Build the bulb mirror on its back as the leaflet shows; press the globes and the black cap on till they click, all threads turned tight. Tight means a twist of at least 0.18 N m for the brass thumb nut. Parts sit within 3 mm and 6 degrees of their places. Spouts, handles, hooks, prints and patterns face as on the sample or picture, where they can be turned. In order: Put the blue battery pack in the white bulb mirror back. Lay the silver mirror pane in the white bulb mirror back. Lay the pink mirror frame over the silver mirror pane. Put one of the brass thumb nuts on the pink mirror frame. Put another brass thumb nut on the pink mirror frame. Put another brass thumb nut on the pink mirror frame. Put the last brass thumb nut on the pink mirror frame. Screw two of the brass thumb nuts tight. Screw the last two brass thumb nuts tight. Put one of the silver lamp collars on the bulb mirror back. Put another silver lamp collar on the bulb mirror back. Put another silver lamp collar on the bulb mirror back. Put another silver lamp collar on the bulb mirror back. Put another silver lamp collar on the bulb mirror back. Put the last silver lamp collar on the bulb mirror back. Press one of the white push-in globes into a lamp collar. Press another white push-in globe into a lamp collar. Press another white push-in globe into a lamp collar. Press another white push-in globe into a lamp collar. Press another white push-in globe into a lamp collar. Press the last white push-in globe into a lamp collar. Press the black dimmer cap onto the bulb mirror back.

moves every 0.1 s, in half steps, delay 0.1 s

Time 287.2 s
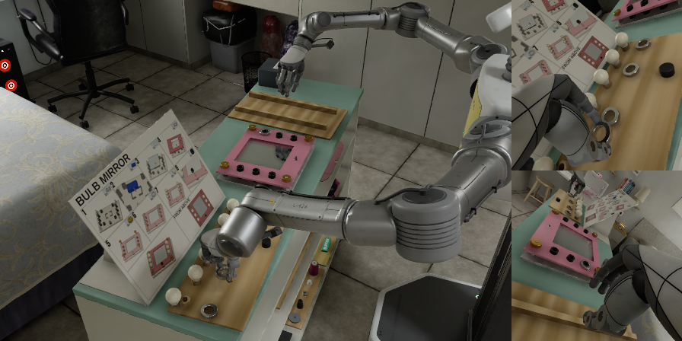C536 R530699642489598487438483423036t514525634i526577636m506576635r489544571e636650674 L481717456499600501554501416021t514478634i517429636m507453574r489456565e568635400

L530482608502506501500
L531486606500506500500
L532486609500506500500
L530488608
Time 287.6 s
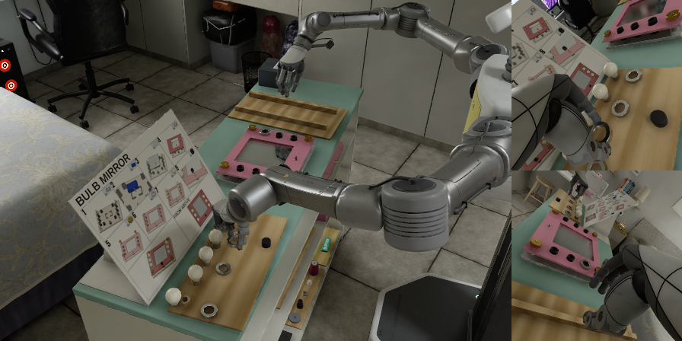C536 R530700642489598487438483423036t514525634i526577636m506576635r489544571e636650674 L487714479499600501550501414021t514478634i517429636m507453574r489456565e563634404

L530490608500504500500
L531492606500506500500e454506547
L531492606502506501500e455504550
L530492608502506501500
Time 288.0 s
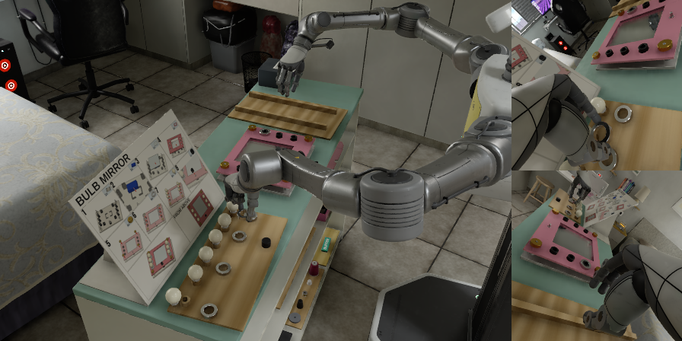C536 R530700642489598487438483423036t514525634i526577636m506576635r489544571e636650674 L493712501500600500547500412021t514478634i517429636m507453574r489456565e556635412

L530494608
L530492608500504500500
L531494606500506500500
L531494606502506501500
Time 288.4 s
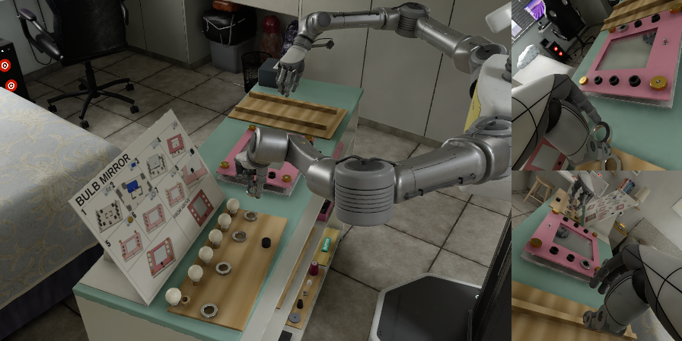C536 R530700642489598487438483423036t514525634i526577636m506576635r489544571e636650674 L499711524500600500545500410021t514478634i517429636m507453574r489456565e546638423

L529496605502504501500e458516578
L529496605502504501500e461510588
L531496606500506500500e463514591
L531498606500506500500e468520591
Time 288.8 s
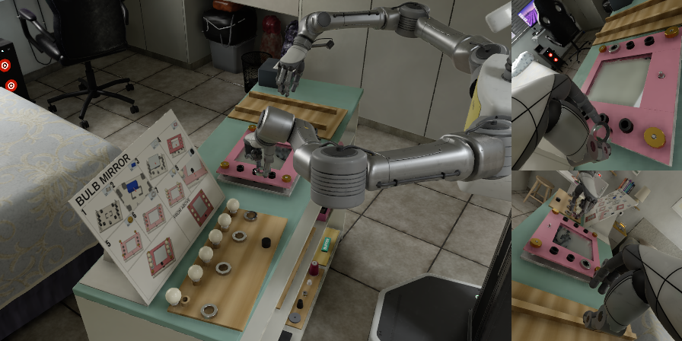C536 R530700642489598487438483423036t514525634i526577636m506576635r489544571e636650674 L505710547500600500541500409021t514478634i517429636m507453574r489456565e538640439

L531498606502504501500e473514593
L529498605502504501500e478516598
L529496605502506501500e483512600
L529498605502506501500
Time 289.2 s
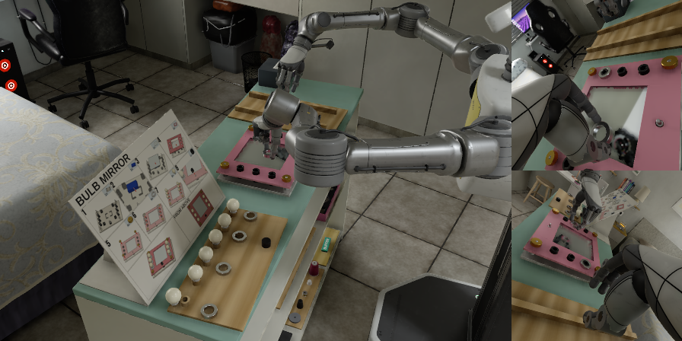C536 R530700642489598487438483423036t514525634i526577636m506576635r489544571e636650674 L511710569500600500538500407021t514478634i517429636m507453574r489456565e532643459

L529500605502504501500
L529502601500504500500
L527502596502504501500
L523506576502504501500
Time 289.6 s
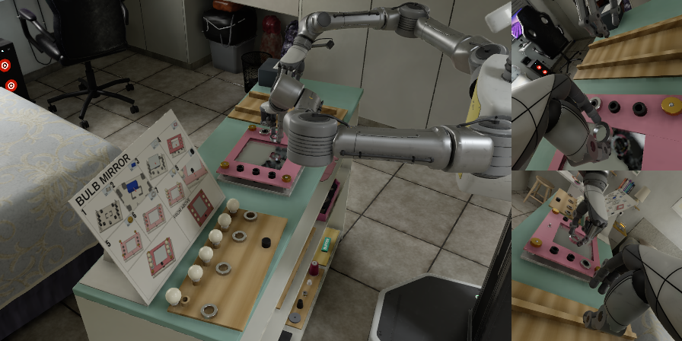C536 R530700642489598487438483423036t514525634i526577636m506576635r489544571e636650674 L516711592501600500534499406021t514478634i517429636m507453574r489456565e531645480

L515512549
L507512523
L504506506
L501500498
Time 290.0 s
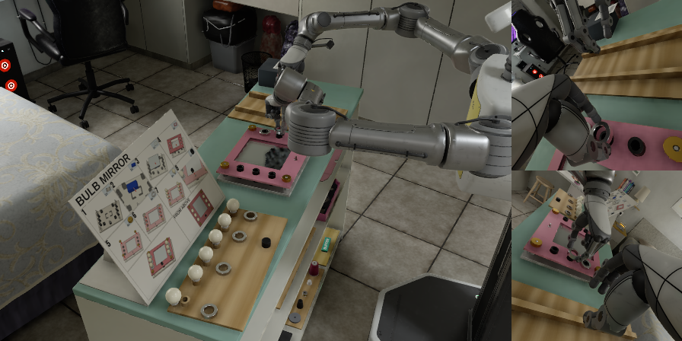C536 R530700642489598487438483423036t514525634i526577636m506576635r489544571e636650674 L520713604501600500533500405021t514478634i517429636m507453574r489456565e532648491

hold
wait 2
L502498496
L501498494
L501498494
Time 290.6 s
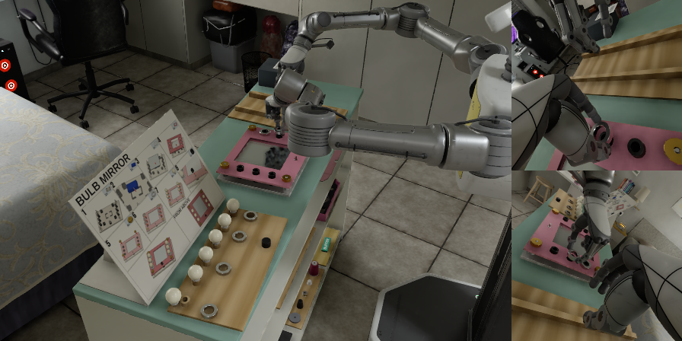C536 R530700642489598487438483423036t514525634i526577636m506576635r489544571e636650674 L520713604500600500533500405021t514478634i517429636m507453574r489456565e532649492

hold
hold
L502504496
L501512494e501504507
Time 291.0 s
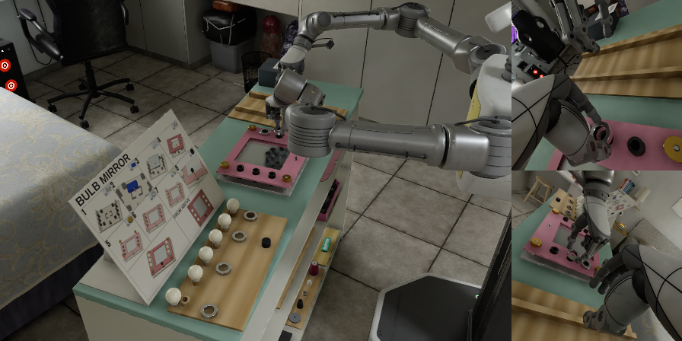C536 R530700642489598487438483423036t514525634i526577636m506576635r489544571e636650674 L520713604500600500533500405021t514478634i517429636m507453574r489456565e532649491

Re493494497 L502518495
L502516496
hold
L501502498
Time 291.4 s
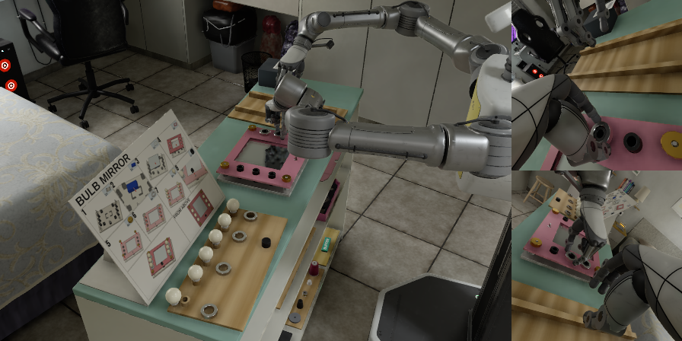C536 R530700642489598487438483423036t514525634i526577636m506576635r489544571e636649674 L520717603500600500533500405021t514478634i517429636m507453574r489456565e532650491

hold
hold
L502498496499502502500t500496500i500504499
Lt500499500i500501500
L502498496500502500500t500501500i500499500
